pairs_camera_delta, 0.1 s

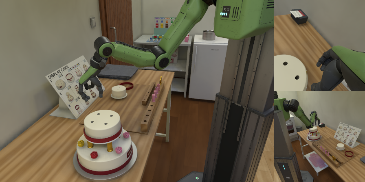R -188 23 887, 22 86 46, -98 19 11, 45, tips 15 17 125, 24 80 126, 7 75 126, -10 40 66. Base. Camera 676, -3 -90 -44

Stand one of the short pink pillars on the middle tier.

position x=+39 y=-4 z=+50 rotation rx=+1.5 ry=+4.6 rz=+3.6 grip=-7 thumb thumb_x=+0 thumb_y=+3 thumb_z=+0 index index_x=+0 index_y=-6 index_z=+0 middle middle_x=+0 middle_y=-3 middle_z=+0 ring ring_x=+0 ring_y=+0 ring_z=+0 | base forward=+0 left=+0 turn_left=+0.0
